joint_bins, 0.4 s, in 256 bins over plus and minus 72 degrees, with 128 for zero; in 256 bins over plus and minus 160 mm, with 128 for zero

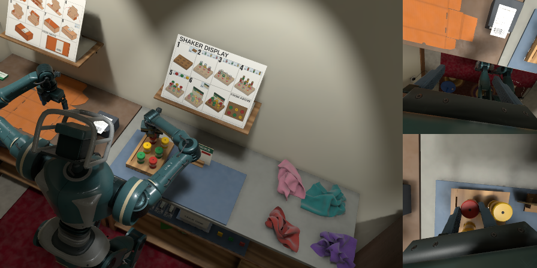R joints 98 19 -108 85 -93 65 50, 543 -39 107, 25 9 -96, 32 -95 0, 41. L joints 114 79 -83 117 -71 114 -137, 331 361 303, 0 0 -100, 0 -100 0, 110. Torso joints 331. Base. Camera -507 -572 1566, 62 16 -77, 39 -91 12

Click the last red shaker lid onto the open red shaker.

131 128 128 129 131 129 128 69 128 128 128 128 128 128 128 255 127 128 128 128
